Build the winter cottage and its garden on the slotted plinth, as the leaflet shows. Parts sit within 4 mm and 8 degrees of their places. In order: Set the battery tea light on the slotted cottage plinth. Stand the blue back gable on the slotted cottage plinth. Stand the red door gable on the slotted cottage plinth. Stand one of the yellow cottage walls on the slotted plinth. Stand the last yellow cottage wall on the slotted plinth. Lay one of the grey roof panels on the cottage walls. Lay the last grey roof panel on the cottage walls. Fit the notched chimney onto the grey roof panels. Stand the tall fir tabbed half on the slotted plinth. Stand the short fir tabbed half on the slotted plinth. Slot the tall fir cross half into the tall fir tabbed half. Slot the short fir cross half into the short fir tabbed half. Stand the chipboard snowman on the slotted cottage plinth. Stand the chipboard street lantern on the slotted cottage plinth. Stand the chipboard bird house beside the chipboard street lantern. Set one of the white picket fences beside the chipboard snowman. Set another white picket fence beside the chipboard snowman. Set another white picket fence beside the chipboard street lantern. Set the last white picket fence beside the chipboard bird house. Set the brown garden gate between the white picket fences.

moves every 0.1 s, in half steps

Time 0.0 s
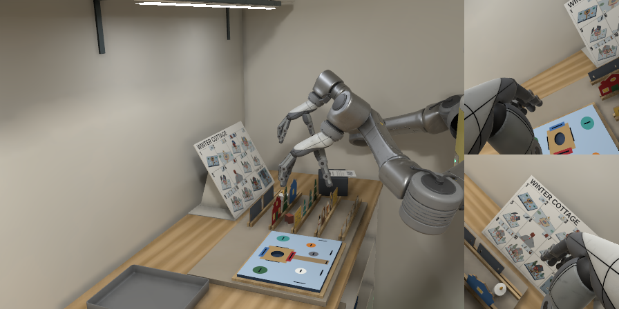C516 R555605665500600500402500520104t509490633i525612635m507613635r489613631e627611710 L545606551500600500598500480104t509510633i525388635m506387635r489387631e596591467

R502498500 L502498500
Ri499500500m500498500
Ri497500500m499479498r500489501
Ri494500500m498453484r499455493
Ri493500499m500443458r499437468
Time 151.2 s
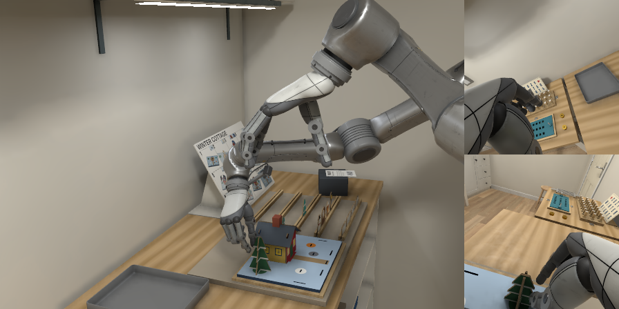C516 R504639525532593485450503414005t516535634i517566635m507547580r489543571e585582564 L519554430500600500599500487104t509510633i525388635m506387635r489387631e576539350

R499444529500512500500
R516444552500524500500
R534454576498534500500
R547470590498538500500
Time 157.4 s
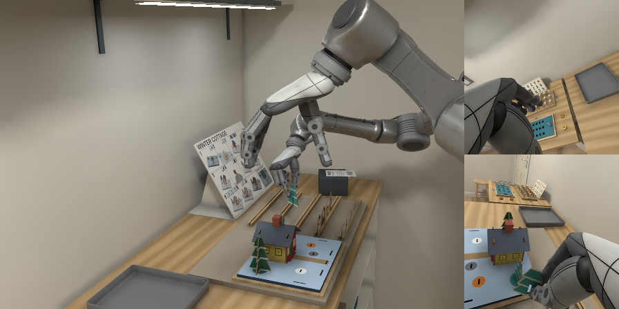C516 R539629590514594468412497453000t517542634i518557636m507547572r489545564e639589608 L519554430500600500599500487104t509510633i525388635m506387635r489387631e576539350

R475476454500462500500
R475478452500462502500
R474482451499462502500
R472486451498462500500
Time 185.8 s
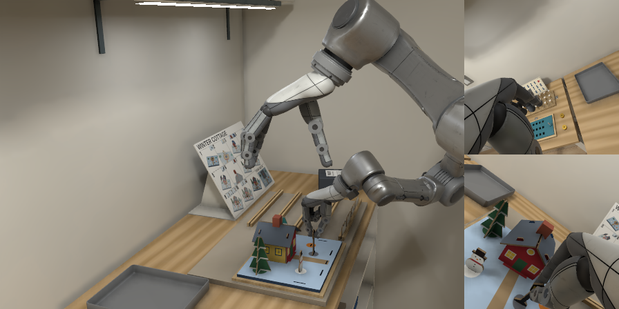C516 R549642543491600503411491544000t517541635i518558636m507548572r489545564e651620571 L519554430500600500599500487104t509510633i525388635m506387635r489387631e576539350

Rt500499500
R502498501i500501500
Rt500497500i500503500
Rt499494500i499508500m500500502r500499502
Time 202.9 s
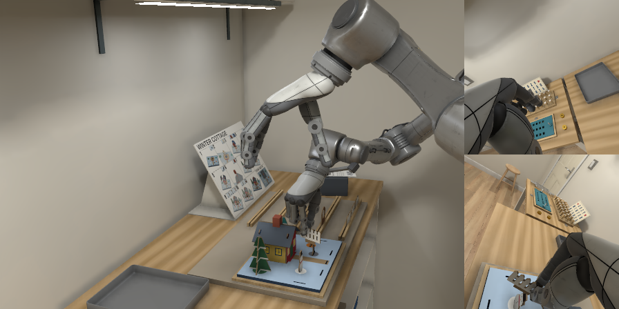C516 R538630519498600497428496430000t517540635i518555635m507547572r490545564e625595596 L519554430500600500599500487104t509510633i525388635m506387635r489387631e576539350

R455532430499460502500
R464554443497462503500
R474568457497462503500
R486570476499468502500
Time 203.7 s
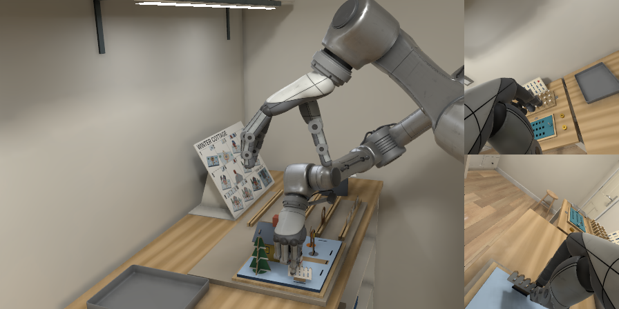C516 R531649507498600495458495410000t517540635i518555635m507547572r490545564e610594586 L519554430500600500599500487104t509510633i525388635m506387635r489387631e576539350

hold
R501500498504504499500i500499499r499501499
R500502498509508496500
R500502498
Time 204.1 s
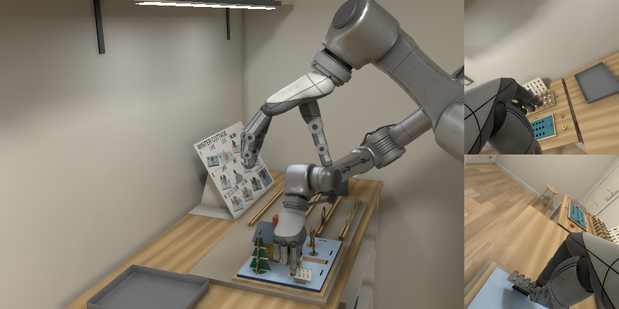C516 R530649507500600499454499411000t517540635i518555635m507547572r489546563e609594585 L519554430500600500599500487104t509510633i525388635m506387635r489387631e576539350

hold
hold
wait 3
R504498501
hold
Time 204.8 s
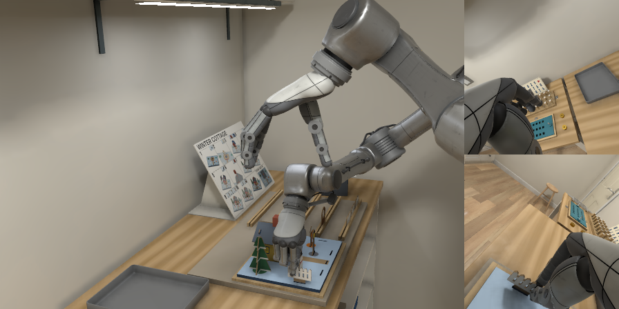C516 R530649507500600499454499411000t517540635i518555635m507547572r489546563e609594585 L519554430500600500599500487104t509510633i525388635m506387635r489387631e576539350

hold
hold
R502500501
R500502502
hold
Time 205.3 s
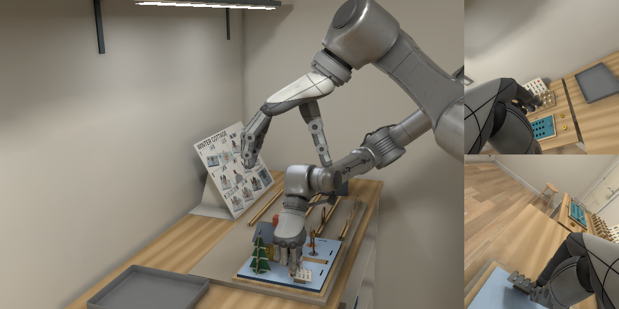C516 R530650507500600499454499411000t517540635i518555635m507547572r489546563e609594585 L519554430500600500599500487104t509510633i525388635m506387635r489387631e576539350

R502504500
R502506500
R502506501
R502502501
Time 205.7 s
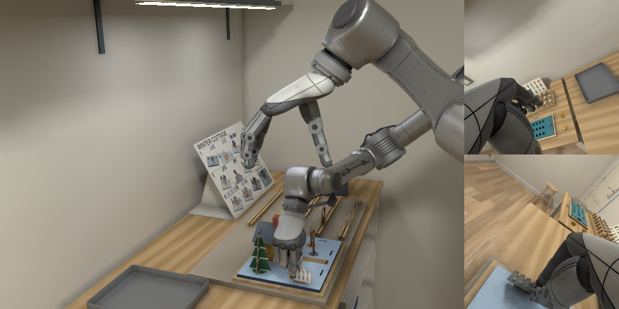C516 R530651507500600499454499411000t517540635i518555635m507547572r489546563e609595585 L519554430500600500599500487104t509510633i525388635m506387635r489387631e576539350

hold
hold
R502504500
R502506500t501506498i500499499m500500501r501499501
R502504501500498500500i500500499
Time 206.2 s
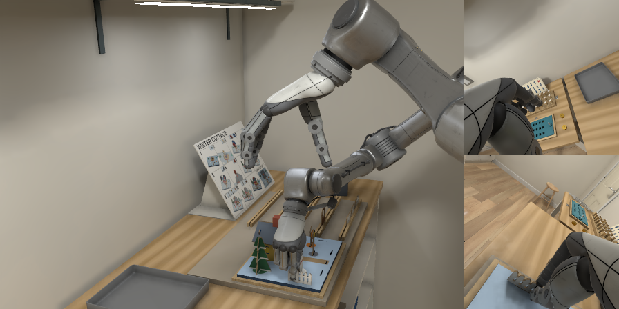C516 R530652507500600499454499411000t517540635i518555635m507547572r489545564e609595584 L519554430500600500599500487104t509510633i525388635m506387635r489387631e576539350

R502500501t501504499r500500501
Rt500501500r499501500
Rt500499500i500501500m500500499r499501499
hold
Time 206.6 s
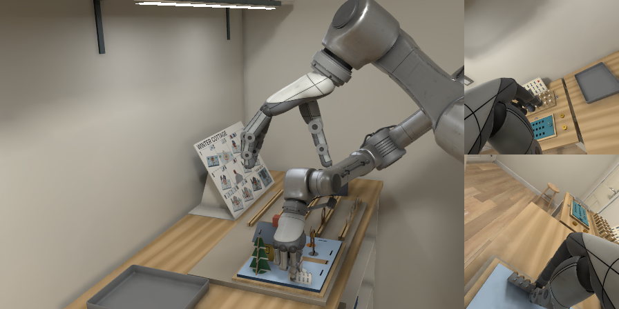C516 R530652507500600499455499411000t516538635i518554635m507547572r488546564e609595584 L519554430500600500599500487104t509510633i525388635m506387635r489387631e576539350

Ri499503501
Rt500500499
Rt500498499i499505501
Rt499494500i499508501m500500503r500499502
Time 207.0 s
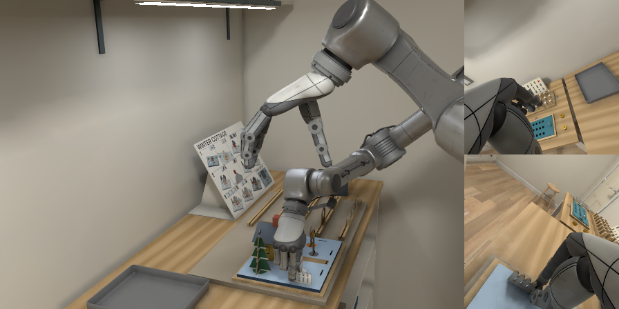C516 R530652507500600499455499411000t516537634i518557636m507547572r488546563e609595584 L519554430500600500599500487104t509510633i525388635m506387635r489387631e576539350

Rt499493500i498512501m500500505r501498505
Rt499496500i498512501m500500506r501499505
Rt500500499i499509500m500500505r501499505
Rt500502500
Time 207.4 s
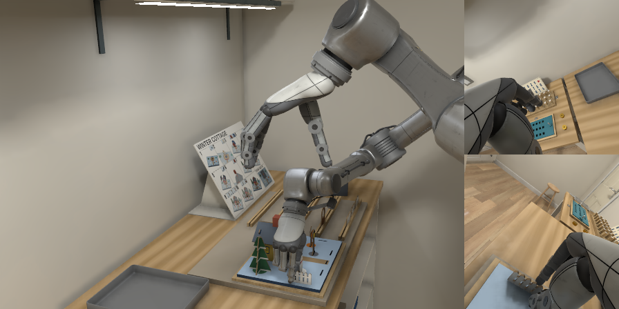C516 R530652507500600499455499411008t516532634i516566637m507547579r490544570e609595584 L519554430500600500599500487104t509510633i525388635m506387635r489387631e576539350

Rt500503500i500500498
hold
Rt500502500
hold
Rr500500501
Rm499500501
hold
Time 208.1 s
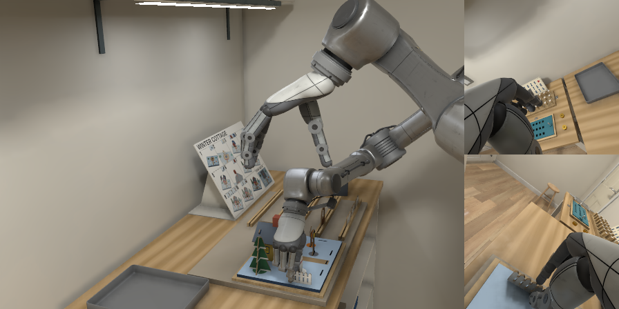C516 R530652507500600499455499411005t516535634i517566636m507547580r490543571e609595584 L519554430500600500599500487104t509510633i525388635m506387635r489387631e576539350

R502494501
R502476501
R503456503500502500500
R512438516500514500500
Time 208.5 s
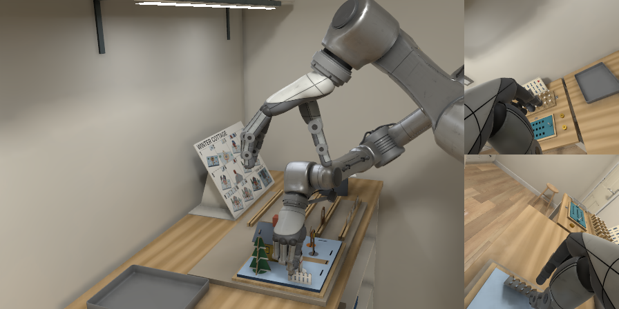C516 R531646508500600499453499411005t516535634i517566636m506547581r490543572e609593586 L519554430500600500599500487104t509510633i525388635m506387635r489387631e576539350

R522430532500526500500
R538440557500534498500
R549454579500538498500
R556468590502540500500
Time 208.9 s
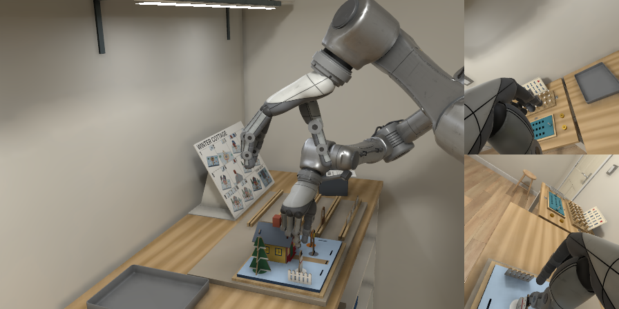C516 R539634520500600499433499426005t516535634i517566636m506547581r490543572e619593595 L519554430500600500599500487104t509510633i525388635m506387635r489387631e576539350

R559480593502540500500e592508544
R561488595500540500500
R560494593500540500500
R559498593501540498500
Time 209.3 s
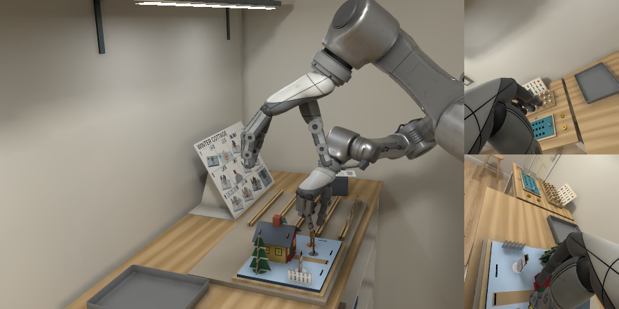C516 R551632540500600499414499449005t516535634i517566636m506547581r490543572e640594605 L519554430500600500599500487104t509510633i525388635m506387635r489387631e576539350

R559502595501540498500
R561504595502540500500
R560504593502540500500
R560506593502540500500
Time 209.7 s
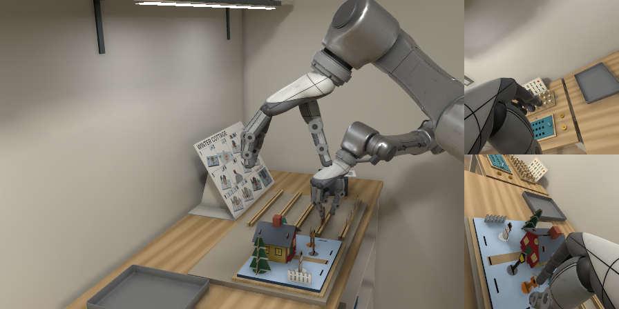C516 R563632560500600499403499476005t516535634i517566636m506547581r490543572e662592610 L519554430500600500599500487104t509510633i525388635m506387635r489387631e576539350

R561508595501540498500
R560510593501540498500
R559512593502540500500
R559516593502540500500
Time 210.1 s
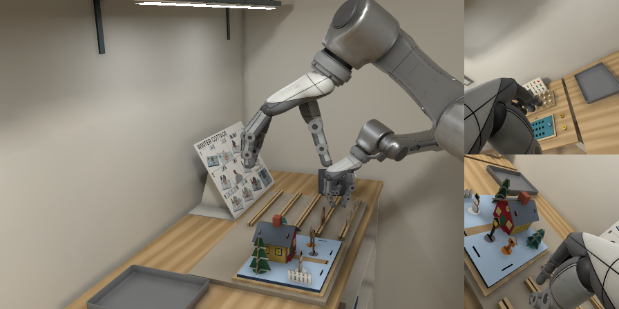C516 R575634579500600498400500505005t516535634i517566636m506547581r490543572e681588610 L519554430500600500599500487104t509510633i525388635m506387635r489387631e576539350

R559520593504540499500
R558530591504540499500
R554540584502540500500
R541550560502534500500
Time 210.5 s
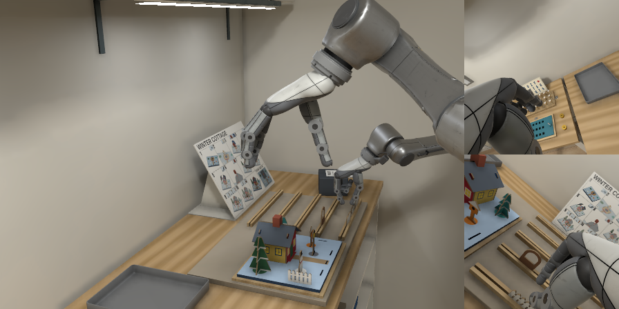C516 R585640596500600499404500529005t516535634i517566636m506547581r490543572e697589605 L519554430500600500599500487104t509510633i525388635m506387635r489387631e576539350

R525552535502524500500
R512536516502512500500
hold
hold
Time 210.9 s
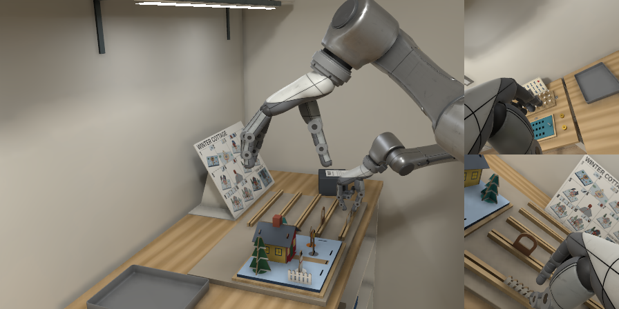C516 R588647601500600500408500540005t516535634i517566636m506547581r490543572e700593600 L519554430500600500599500487104t509510633i525388635m506387635r489387631e576539350

hold
R504512499502502500500
R504526499t500501500i500497500
R502530500t501504500i501493500
